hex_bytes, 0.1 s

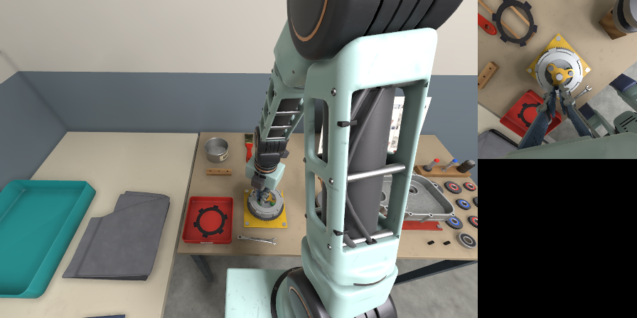R 73 630 348, 0 100 0, 85 0 -52, 9. Base. Camera 752, 0 77 63, 100 0 0

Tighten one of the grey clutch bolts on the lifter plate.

8027ED8017FF800A9EF41800800800
